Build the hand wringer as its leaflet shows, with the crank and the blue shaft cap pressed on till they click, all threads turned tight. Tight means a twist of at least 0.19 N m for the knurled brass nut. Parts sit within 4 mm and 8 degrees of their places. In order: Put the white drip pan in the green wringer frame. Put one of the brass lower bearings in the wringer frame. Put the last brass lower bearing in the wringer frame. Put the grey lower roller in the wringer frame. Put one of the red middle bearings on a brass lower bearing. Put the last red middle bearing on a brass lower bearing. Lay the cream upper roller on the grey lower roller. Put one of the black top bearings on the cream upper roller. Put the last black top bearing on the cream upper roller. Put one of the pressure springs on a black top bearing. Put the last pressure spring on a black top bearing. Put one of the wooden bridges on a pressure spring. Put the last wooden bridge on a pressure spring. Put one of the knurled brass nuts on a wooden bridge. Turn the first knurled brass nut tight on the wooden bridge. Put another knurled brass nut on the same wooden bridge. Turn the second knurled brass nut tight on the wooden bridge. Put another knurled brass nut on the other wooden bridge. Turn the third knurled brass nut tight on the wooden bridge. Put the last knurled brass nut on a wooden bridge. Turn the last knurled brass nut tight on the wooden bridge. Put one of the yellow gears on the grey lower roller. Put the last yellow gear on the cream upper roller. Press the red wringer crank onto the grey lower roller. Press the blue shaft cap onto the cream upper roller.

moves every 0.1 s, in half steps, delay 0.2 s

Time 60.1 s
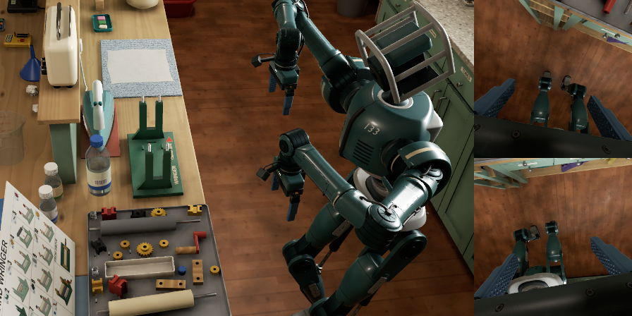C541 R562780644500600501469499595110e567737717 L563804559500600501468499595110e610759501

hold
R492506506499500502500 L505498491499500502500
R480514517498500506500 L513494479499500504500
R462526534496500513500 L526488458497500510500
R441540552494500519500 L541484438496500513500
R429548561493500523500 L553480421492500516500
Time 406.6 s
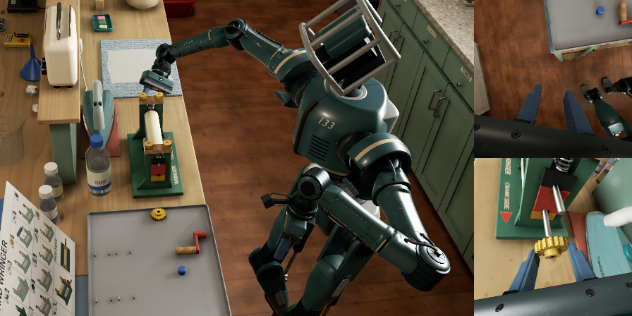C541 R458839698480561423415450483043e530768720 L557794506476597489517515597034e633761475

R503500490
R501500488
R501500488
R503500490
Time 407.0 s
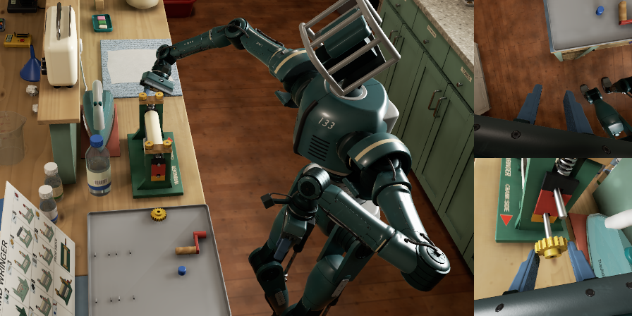C541 R458839696479561423415450483043e531767721 L557794506476597489517515597034e633761475

R503500488
R503500486
R504500482
R500500500500500500500
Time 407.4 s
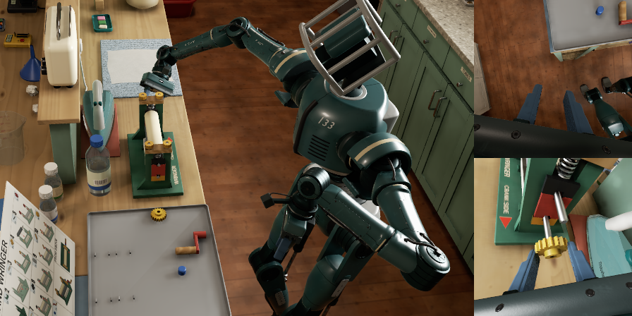C541 R458839695479561424415449483043e532767721 L557794506476597489517515597034e632761475

R500500500498498500500
hold
hold
hold
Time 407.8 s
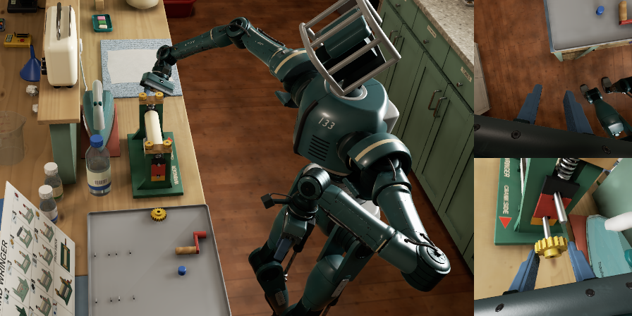C541 R458839695479561424416449483043e532767721 L557794506476597489517515597034e633761475

hold
R502502496
R503502494
R503500490500498498500
R503500486
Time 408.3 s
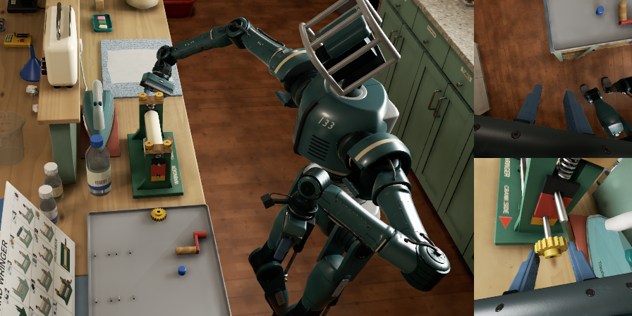C541 R458839695479561424416449483043e532767721 L557794506476597489517515597034e633761475

R504500482
R504500476
R505500472
R500500498498498500500
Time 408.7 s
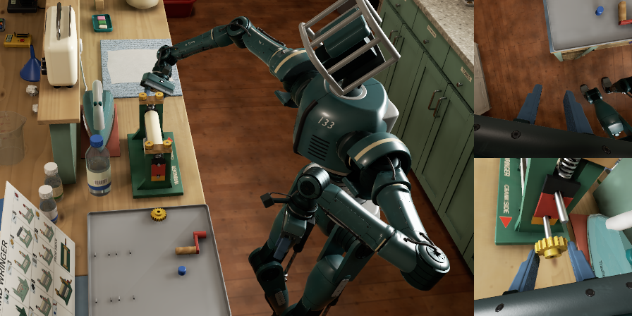C541 R458839695478562424415450483043e533766722 L557794506476597489517515597034e632761475

hold
hold
hold
hold
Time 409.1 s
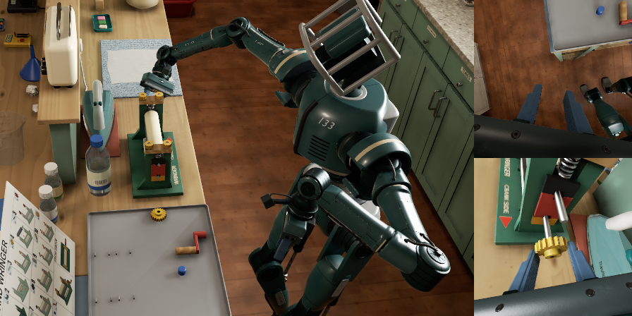C541 R458839695479562424415450483043e533767722 L557794506476597489517515597034e633761475

hold
R501500494498498500500
R501500492
R501500488
R503498484
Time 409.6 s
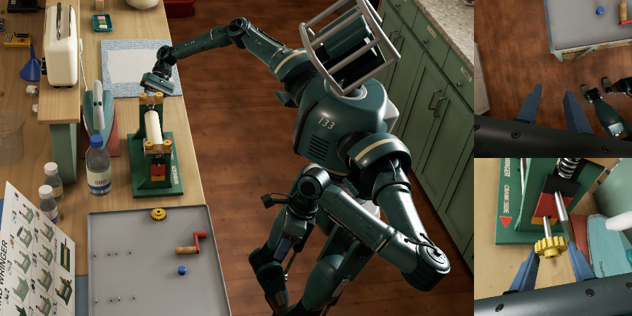C541 R458839695479561424415449483043e532767721 L557794506476597489517515597034e633761475

R504498478
R504500474
R500498498500500500500
R500498498498498498500
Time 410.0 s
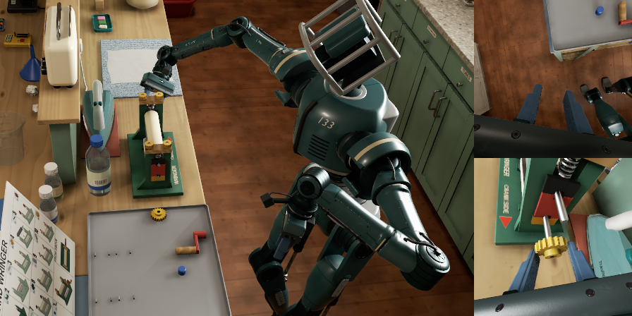C541 R458839695478561424415449483043e533766722 L557794506476597489517515597034e632761475

hold
R500500496
hold
hold
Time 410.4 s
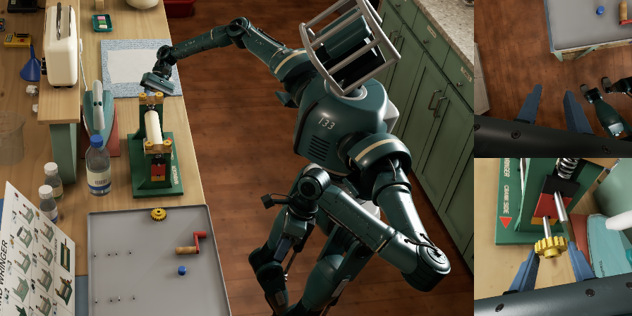C541 R458839695479562424415450483043e533767722 L557794506476597489517515597034e633761475

hold
R500502496498498500500
hold
R503502494500498500500
R503502490
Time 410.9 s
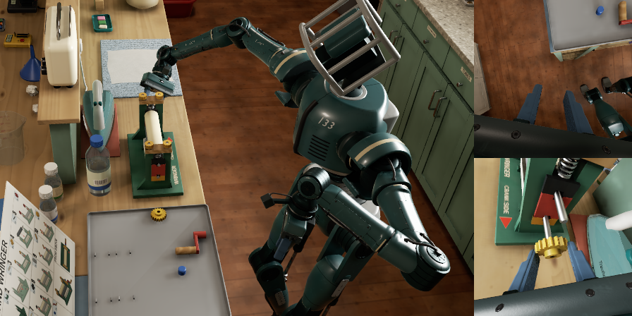C541 R458839695479561424415450483043e532767721 L557794506476597489517515597034e633761475

R503500486
R504500482
R500500498500500500500
R500500498498498500500
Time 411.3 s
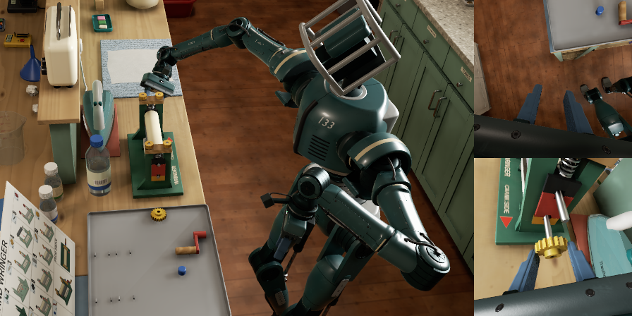C541 R459839695479561424415450483043e533767722 L557794506476597489517515597034e632761475

hold
hold
hold
hold
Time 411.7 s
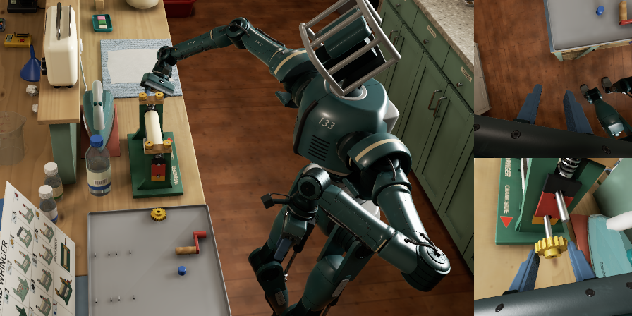C541 R459839695479561424415450483043e532767721 L557794506476597489517515597034e633761475

hold
R500500496
R501500494
hold
R503500492
R501500492
hold
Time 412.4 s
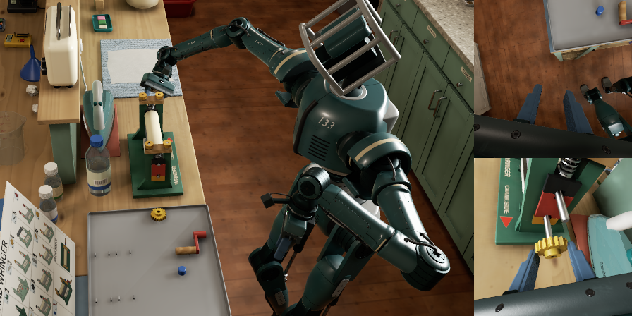C541 R459839695479561424415449483043e533767722 L557794506476597489517515597034e632761475

R503500492
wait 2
R501498492
hold
R499500494
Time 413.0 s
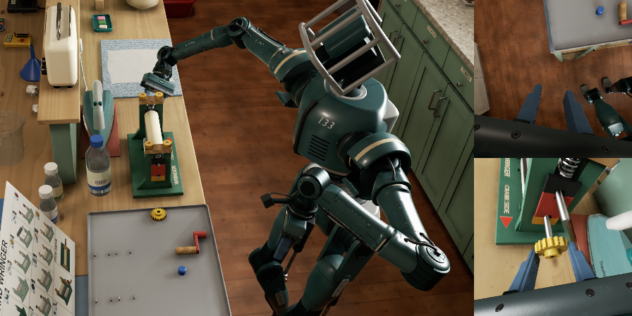C541 R459839695479561424415449483043e533767722 L557794506476597489517515597034e633761475

R498502498
R500502496500500500500
R501502494
R503500492
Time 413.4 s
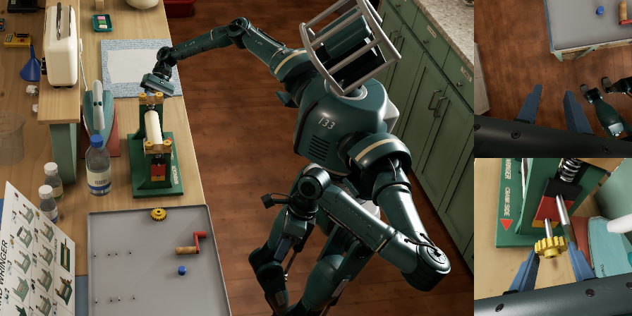C541 R459839694479561423415450483043e533767721 L557794506476597489517515597034e633761475

R503500492
R501500494
R501500494498498500500
R503500492
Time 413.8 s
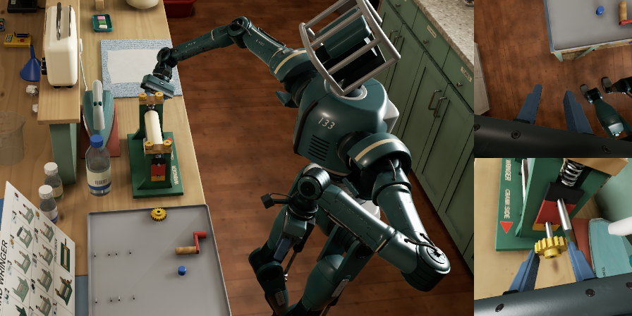C541 R459839692479561423415450483043e533767722 L557794506476597489517515597034e633761475

R503500492
R503500492
R501500492
R501500492
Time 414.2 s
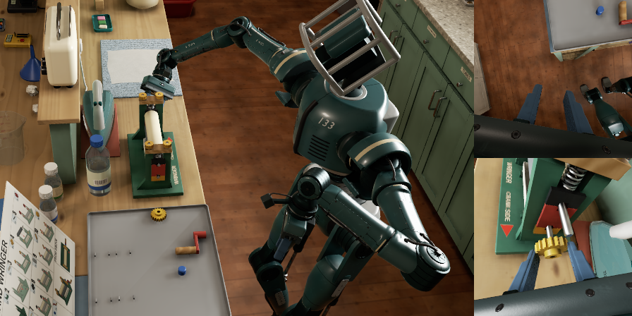C541 R460839690480560423415450483043e533767722 L557794506476597489517515597034e633761475

R503500492
R503500492
R503500490
R501500490
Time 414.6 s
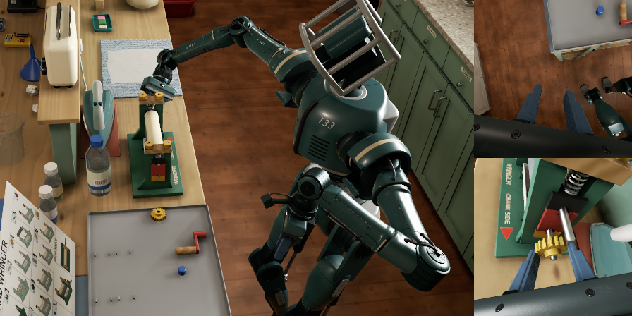C541 R460839689480560423415449483043e534766722 L557794506476597489517515597034e633761475

R501500492
R501500492
R501500492
R501500490
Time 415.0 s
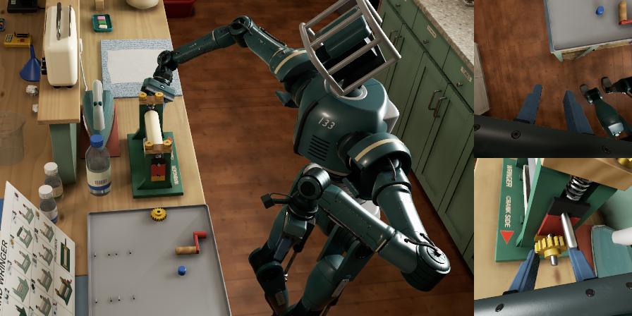C541 R460839687480560423415450483043e534766723 L557794506476597489517515597034e633761475

R501500492
R501500492
R501500492
R503500492
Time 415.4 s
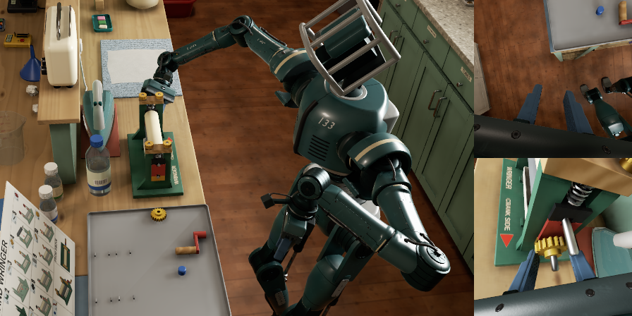C541 R461839685480560423415449483043e535766723 L557794506476597489517515597034e633761475

R503500492
R503500488
R503500488
hold
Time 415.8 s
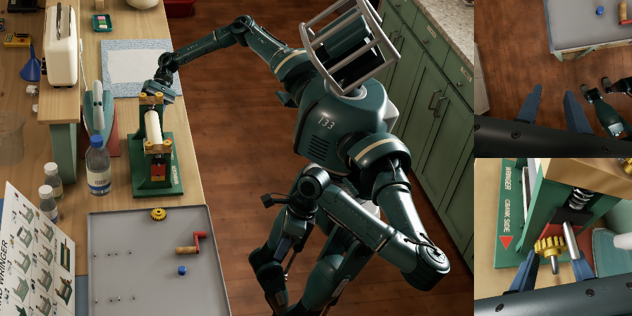C541 R461839684479560423416449483043e535766723 L557794506476597489517515597034e632761475

R503500488500500500500
hold
hold
hold
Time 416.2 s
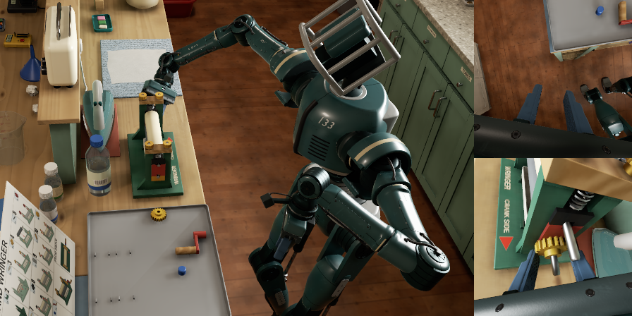C541 R461839684478561424415449483043e536765724 L557794506476597489517515597034e632761475

hold
R500498498500500500500
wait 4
R500500500
R500500502
R500500504
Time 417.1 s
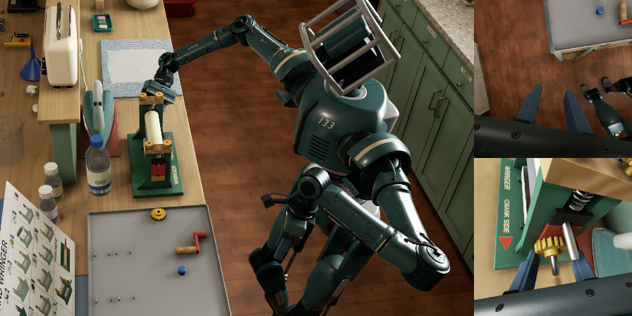C541 R461839684479561424415449483043e536765724 L557794506476597489517515597034e633761475

R499500506
hold
R500500502500500500510
R500500500500500500509
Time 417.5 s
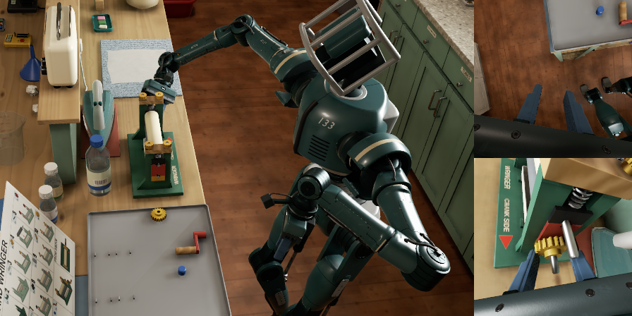C541 R461839685478561424416449483043e536765724 L557794506476597489517515597034e633761475

hold
hold
R502498502
R501494510
R502488524
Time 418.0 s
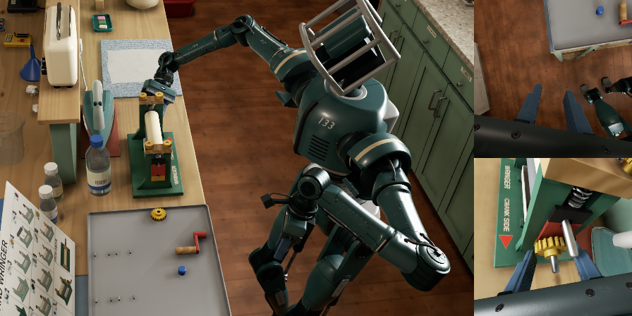C541 R461839685478561424416449483052e536765724 L557794506476597489517515597034e633761475

R504476541502500500500
R505460553504500500507
R503436549508502499500
R503418534514502495500
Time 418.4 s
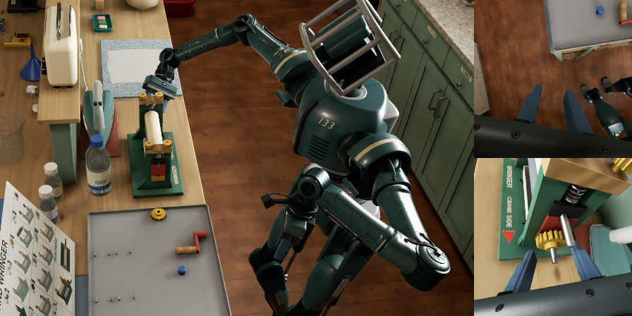C541 R461836690479561424416449483052e538765725 L557794506476597489517515597034e633761475

R502400518519504494500
R503392506523504494500
R505394494525504494500
R504406480527506492500
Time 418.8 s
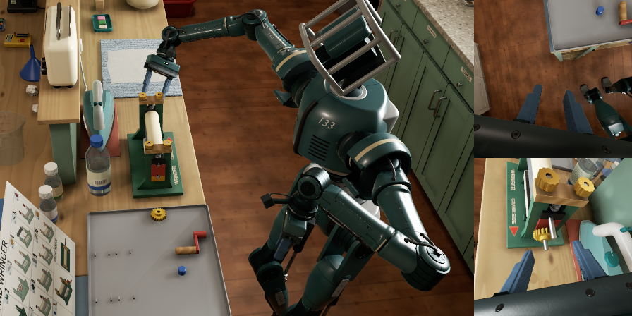C541 R462819698479569431414453480059e546761728 L557794506476597489517515597034e633761475

R506432452527506492500
R509462425527506494500
R511486403525506494500
R514498391525506494500
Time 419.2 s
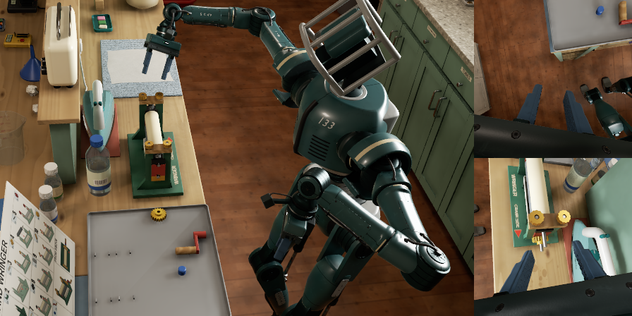C541 R463799693480583447411462475059e548760729 L557794506476597489517515597034e632761475

R517504387525506494500
R517504387525506494500
R517502387525506494500
R515502387524506496500
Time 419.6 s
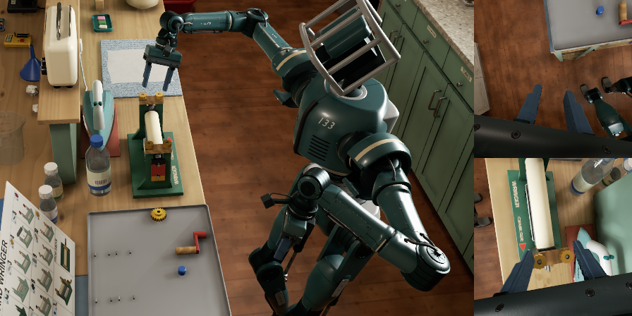C541 R466798671480592466409470472059e541760726 L557794506476597489517515597034e632761475

R515502387524506496500
R516502389526506496500e408488413 Le500500498
R517502387526506496500e411480399 Le500500498
R517500387526506496500e418484386
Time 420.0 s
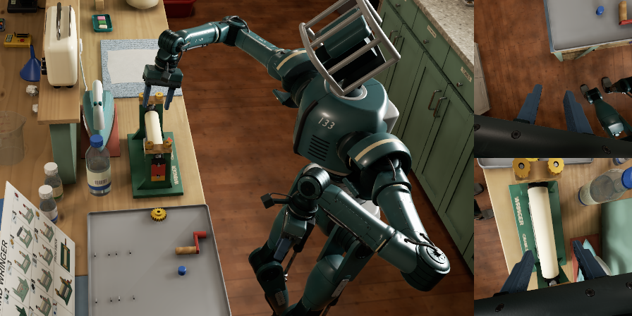C541 R469798647482597485407478471059e522763714 L557794506476597489517515597034e632761475

R516504389526506496500e427488375
R516504391524506496500e442484370 Le500500498
R516518399524506496500e458476373
R514538413526506498500e473466381
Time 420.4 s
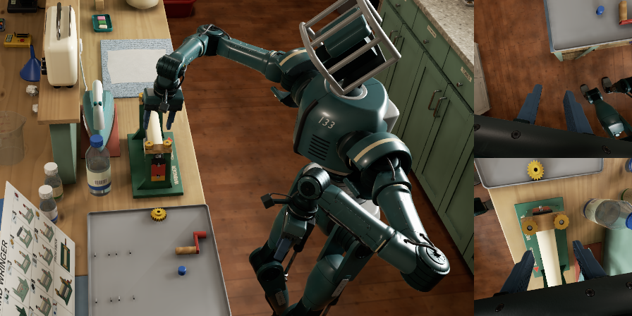C541 R472798622484599505405486472059e504759689 L557794506476597489517515597034e632762475

R510568435526506500500e484488396
R507590450526506500500
R506604458524506498500
R506606460524506498500
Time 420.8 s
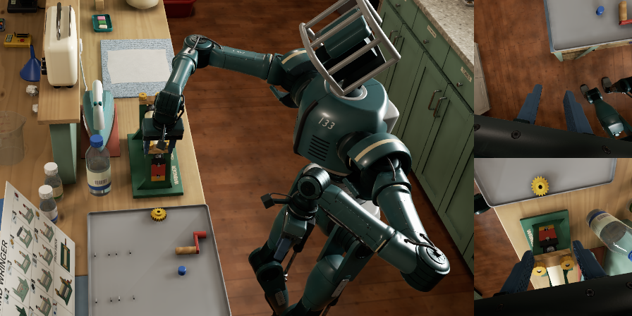C541 R475806604486596525404493475059e497755663 L557794506476597489517515597034e632761475

R508604463524504500500
R507594467522504500500
R504570474516504500500
R501546484510502501500
